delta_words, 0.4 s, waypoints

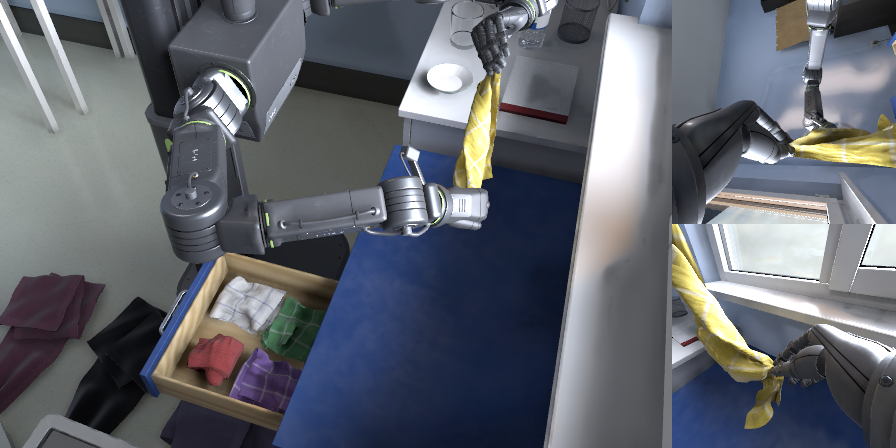R 192 827 734, 13 76 64, 99 -7 -12, 0, tips 15 37 105, 19 48 106, 4 42 107, -11 38 102, -23 40 92. L 236 672 880, -2 37 -93, 88 44 16, 0, tips 12 -34 105, 16 -42 105, 2 -38 106, -10 -38 102, -23 -40 91. Base. Camera 1217, -2 77 64, 100 3 0

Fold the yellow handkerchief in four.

R right 4 down 8 away 2 tipaway 1 cw 1t498494499i499505499m499513500r498518502l498513502 L near 1 ccw 1 tipright 3t504477490i500514494m502507496r500499500l500500500 B500500500
